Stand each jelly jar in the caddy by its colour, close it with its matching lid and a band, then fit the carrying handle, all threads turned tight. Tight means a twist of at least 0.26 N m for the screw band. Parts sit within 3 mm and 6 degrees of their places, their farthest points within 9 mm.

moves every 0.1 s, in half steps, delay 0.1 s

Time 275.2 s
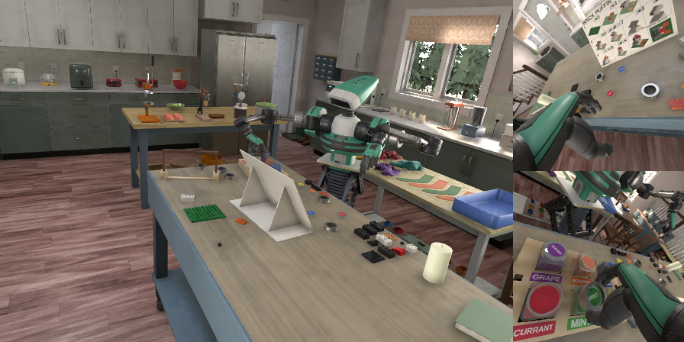C520 R512668768500600498598500482051t515514624i524580625m506579625r490543556l478542551e528622841 L646646677500600500555500583065t515493624i524414626m506413625r490459566l479461560e741620715

R500510500
hold
R501504503
R499500502
hold
hold
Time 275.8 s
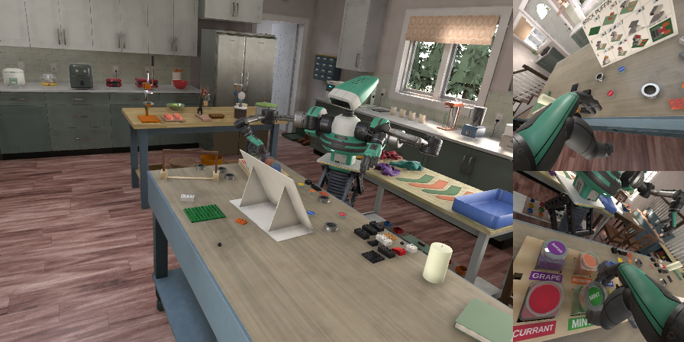C520 R512669768500600498598500482051t515514624i524580625m506579625r490543556l478542551e528623841 L646646677500600500555500583065t515493624i524414626m506413625r490459566l479461560e741620715

hold
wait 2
R502500501500510500500
R502502501500530500500
R502502501500554500500
R502502501500578500500
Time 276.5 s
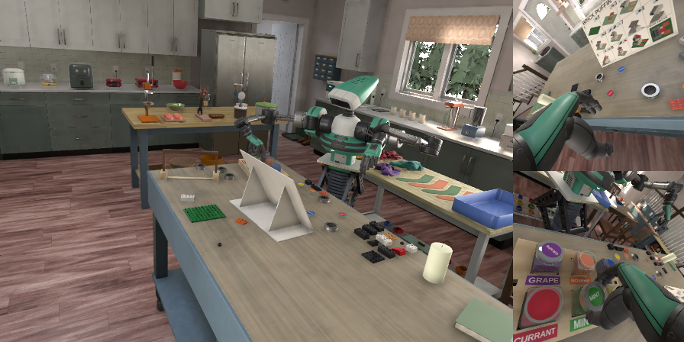C520 R512669768499600498593500463051t514513624i524580625m506579625r490543556l478542551e529623846 L646646677500600500556500583065t515493624i524414626m506413625r490459566l479461560e741620715

R502502501499594502500
R504502500497598501500
R504502500498588499500
R503502499498570499500
R504500498500546500500
